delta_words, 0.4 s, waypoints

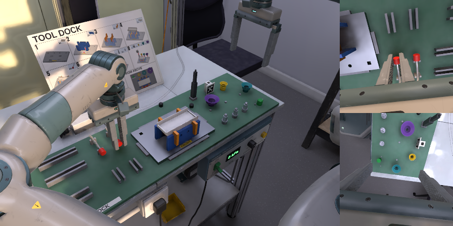R 277 434 824, 0 100 0, -61 0 79, 128. L -141 586 547, 0 100 0, -79 0 -61, 17. Base. Camera 1485, 1 65 76, 100 -2 0

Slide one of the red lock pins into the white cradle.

R right 0 L right 31 up 35 near 23 close 16 B500500500
